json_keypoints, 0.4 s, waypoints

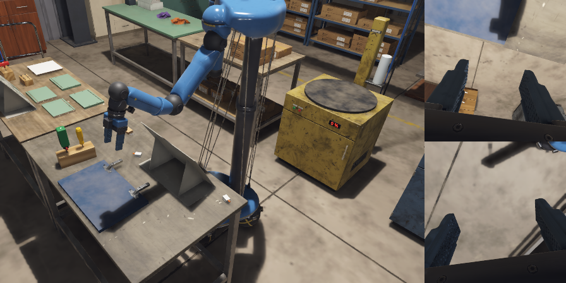R 182 -579 118, 0 0 -100, 0 100 0, 94. L 447 702 374, 16 21 -97, -81 58 -1, 64. Base. Camera -3 1728 1166, 4 -81 -59, -100 -8 4
{"right": {"points": [181.7, -578.6, 237.7, 182.1, -635.8, 117.8, 182.1, -521.8, 117.6]}, "left": {"points": [428.3, 677.2, 489.8, 413.0, 726.8, 373.7, 481.5, 677.6, 374.3]}, "base": [0.0, 0.0, 0.000]}

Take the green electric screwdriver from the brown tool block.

{"right": {"points": [184.8, -580.9, 235.8, 184.7, -637.8, 115.8, 184.7, -523.8, 115.8]}, "left": {"points": [432.6, 674.2, 490.1, 416.9, 723.9, 374.1, 485.4, 674.7, 374.4]}, "base": [41.9, -29.6, -0.046]}
